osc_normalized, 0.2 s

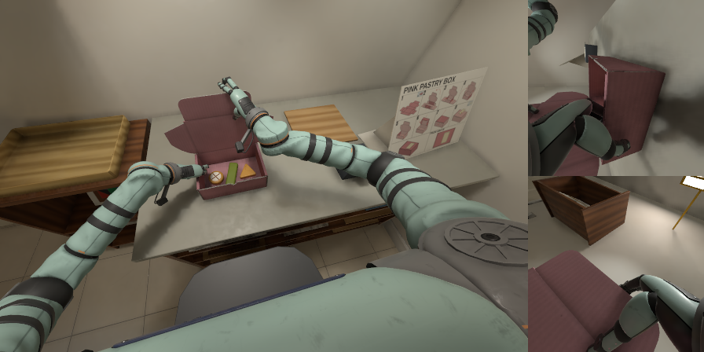R 582 -37 1067, 79 33 -52, 48 19 86, 81, tips 12 -10 103, 18 88 105, 3 89 105. L 512 117 854, 64 0 -77, -1 100 0, 14, tips 13 -26 104, 18 -53 105, 4 -53 105. Base. Head -14 53. Camera 108 -18 1396, 51 -15 -85, -25 -97 2

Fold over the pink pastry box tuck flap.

[0.002, 0.002, -0.020, 0.042, -0.101, 0.001, -1.00, 0.000, 0.000, 0.000, 0.000, 0.000, 0.000, 0.000, 0.000, 0.000, 0.000, 0.000, 0.000, 0.000, 0.000, 0.000, 0.81, 0.000, -0.011, -0.002, 0.000, 0.015, 0.002, 0.000, 0.022, 0.002, 0.000, 0.000, 0.000, 0.000, 0.000]
